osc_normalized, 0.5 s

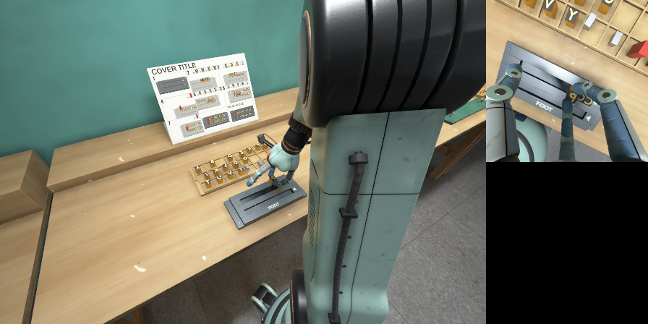R 234 -265 72, 25 9 -96, -44 -87 -20, 64, tips 0 -82 147, 17 9 148, -16 10 147. Base. Camera 27 146 577, 45 -57 -69, -78 -62 0

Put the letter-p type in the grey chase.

[-0.029, 0.020, -0.021, -0.003, -0.009, 0.009, 0.32, 0.000, 0.000, 0.000, 0.000, 0.000, 0.000, 0.000, 0.000, 0.000, 0.000, 0.000, 0.000]
